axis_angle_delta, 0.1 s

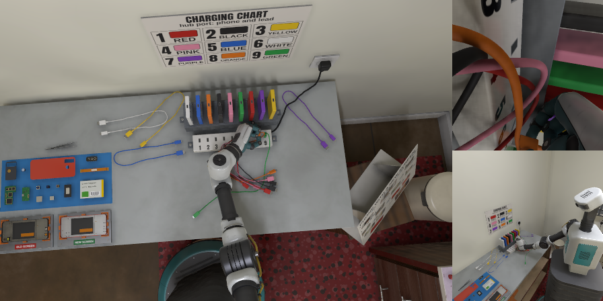R 565 -483 870, -23 -82 -52, 94 -32 8, 1, tips 13 36 105, 18 59 108, 7 45 62, -10 43 56, -22 41 51. Base. Camera 368 -270 2091, 16 -6 -99, -41 -91 -1

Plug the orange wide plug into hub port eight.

position: -0.4 0.2 -0.9; rotation: 0.79 0.50 -0.35 1.3; gripper: 0.0; thumb: 0.7 2.1 -1.3; index: 0.5 -2.2 -1.5; middle: 0.0 -0.1 0.1; ring: 0.0 0.0 0.0; little: 0.0 0.0 0.0
base: 0.0 0.0 0.0
